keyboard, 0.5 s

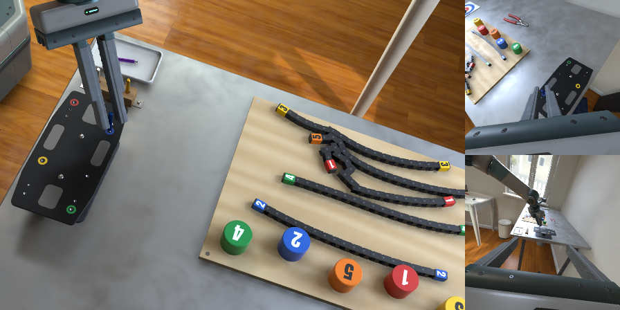R -464 597 703, 87 30 -40, -38 -12 -92, 128. L -24 754 528, 29 82 -49, -86 0 -51, 15. Camera 839, 16 83 53, 98 -19 0

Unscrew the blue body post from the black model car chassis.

L> f1 e21
